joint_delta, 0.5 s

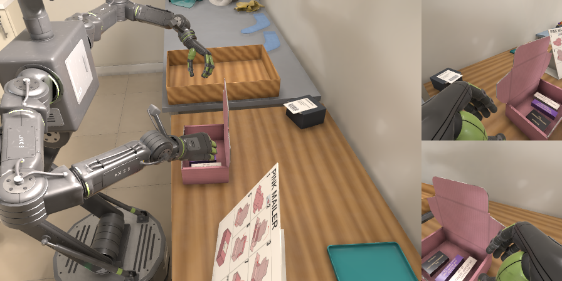R joints 73 74 -85 118 89 -28 35, 450 -174 980, -6 59 -81, 96 25 12, 32, tips 16 23 124, 21 70 125, 4 71 125, -13 72 122, -27 74 109. L joints 72 81 -79 107 124 -40 -3, 444 258 998, -13 -58 -80, -93 34 -10, 34, tips 15 -22 125, 21 -71 125, 4 -71 125, -13 -72 122, -28 -74 109. Torso joints 428. Base. Camera 510 -961 1639, -2 78 -62, 100 0 -3

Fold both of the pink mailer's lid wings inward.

R426494535393732572409501t500499500i500501500m500501500r500500500l500500500 L426399513367628550500501t500500500i500499500m500500500r500500500l500500500 B500500500
